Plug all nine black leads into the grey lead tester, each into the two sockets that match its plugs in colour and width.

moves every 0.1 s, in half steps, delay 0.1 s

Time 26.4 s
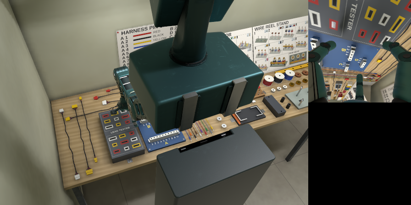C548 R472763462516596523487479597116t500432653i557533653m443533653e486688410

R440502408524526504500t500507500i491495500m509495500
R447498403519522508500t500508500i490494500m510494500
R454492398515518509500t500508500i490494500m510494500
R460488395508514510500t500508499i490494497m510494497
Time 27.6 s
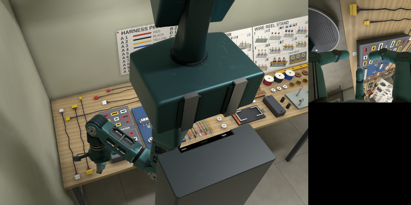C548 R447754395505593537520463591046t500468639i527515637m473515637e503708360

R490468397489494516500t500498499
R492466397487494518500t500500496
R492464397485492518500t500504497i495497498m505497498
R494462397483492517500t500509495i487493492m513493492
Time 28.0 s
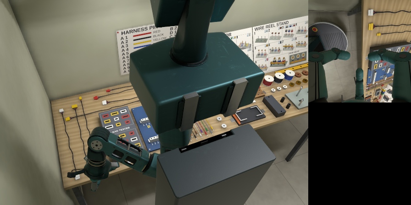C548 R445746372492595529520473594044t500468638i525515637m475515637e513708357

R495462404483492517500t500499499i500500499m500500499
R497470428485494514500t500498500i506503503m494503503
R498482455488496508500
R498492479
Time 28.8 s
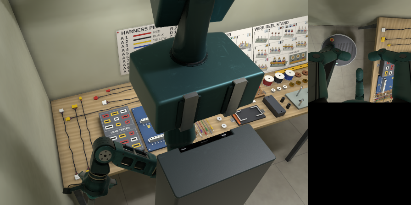C548 R444738352480597516517487598043t500470637i526515637m474515637e519707358

B501500496
B503500488
B505500478
B507500470
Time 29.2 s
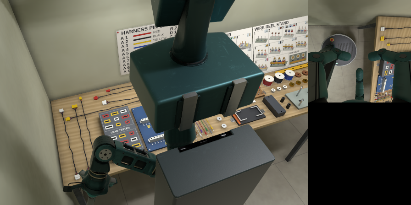C548 R444738354481597517520487597043t500470637i526515637m474515637e519707359

B510500462
B512500455
B513499447
B514499440
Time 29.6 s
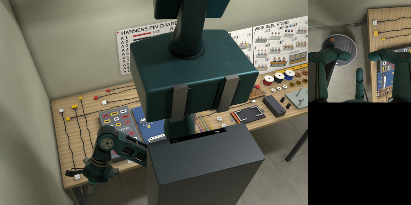C548 R445738367483597519531487594043t500470637i526515637m474515637e520707362

B516499436
R502500502 B517499432
B518499426
B519499422
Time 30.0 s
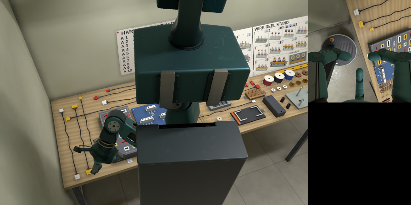C548 R450738387487597522549487586043t500470637i526515637m474515637e522707366

B520498420
B521498419
B521498418
B520498419
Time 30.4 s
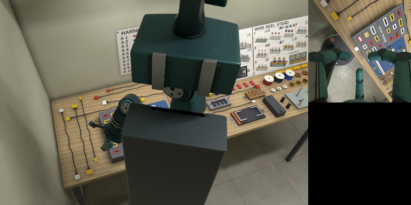C548 R461738410493597525569487571043t500470637i526515637m474515637e526707372

B520498420
B519498422
B519498425
B518498429
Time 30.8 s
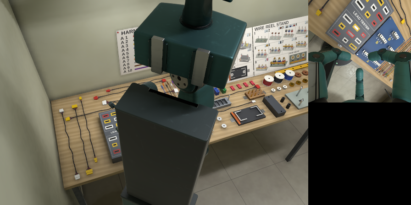C548 R477738429499597526584487552043t500470637i526515637m474515637e531707376

B517499434
B515499440
B513499445
R498500498 B512499451
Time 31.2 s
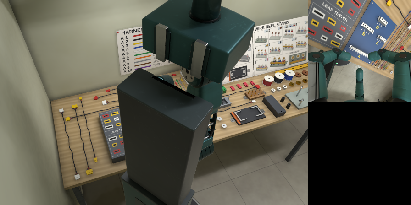C548 R493738441504597525593487535043t500470637i526515637m474515637e536707379

B510499459
B508499467
B506499475
B504499483
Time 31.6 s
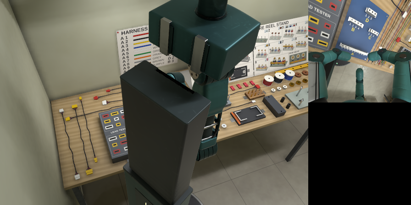C548 R504739446507597525596487524043t500470637i526515637m474515637e540707380

R498500500 B502499492
B501499500
B502499509
B504499519
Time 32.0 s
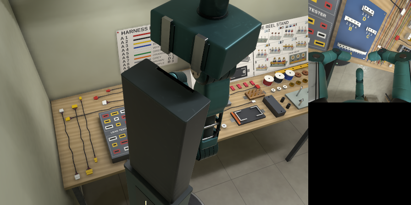C548 R506739447507597525597487522043t500470637i526515637m474515637e541707381

B507500528
R500500502 B509500537
B511500545
R500500500 B513500552
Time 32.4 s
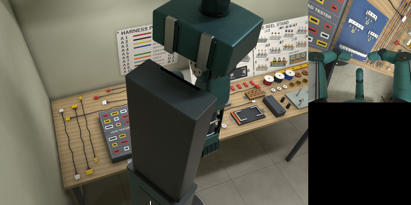C548 R502738448505597525594487531043t500470637i526515637m474515637e542707384

B515500559
B516500566
B517501572
B519501578
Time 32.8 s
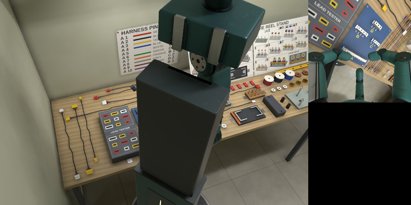C548 R494738448501597526588487546043t500470637i526515637m474515637e545707392

B520501581
B520501585
R498500500 B521502587
B522502588
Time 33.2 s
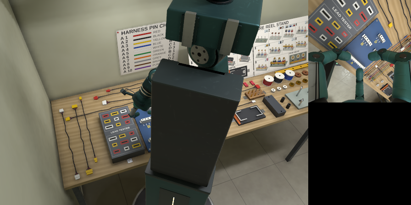C548 R484738447495597525575487565043t500470637i526515637m474515637e547707403

B521502588
B521502587
B521502584
B520502580
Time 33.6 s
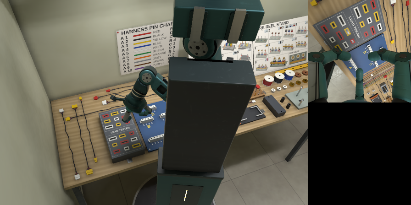C548 R474738442489597523556487582043t500470637i526515637m474515637e546707416

B519502576
R500500500 B518502571
B516502566
B514501558
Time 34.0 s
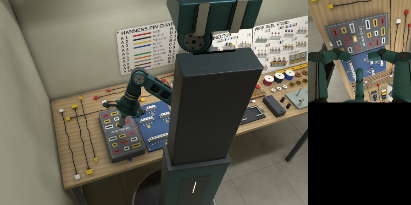C548 R466738436484597520537487592043t500470637i526515637m474515637e542707427

B513501551
B512501543
B509501535
B507501526
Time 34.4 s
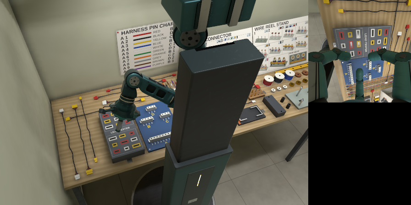C548 R462738432481597517522487597043t500470637i526515637m474515637e538707434

B505501518
R502500500 B503501509
hold
hold
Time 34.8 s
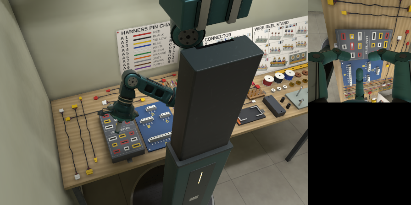C548 R461739430480597516518487598043t500470637i526515637m474515637e536707436

hold
R490508521494510499500 B500500500
R480518543488520500500
R470526566481530503500
